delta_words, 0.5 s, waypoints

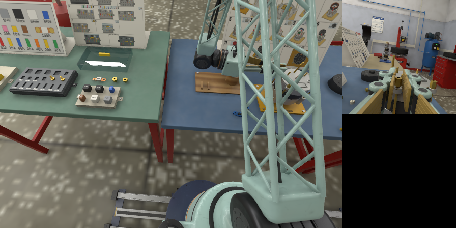R 482 474 535, 97 0 -23, -23 0 -97, 13. Base. Camera 1443, 0 85 53, 100 0 0

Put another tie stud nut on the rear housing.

R right 0 tipaway 0 open 10 B500500500
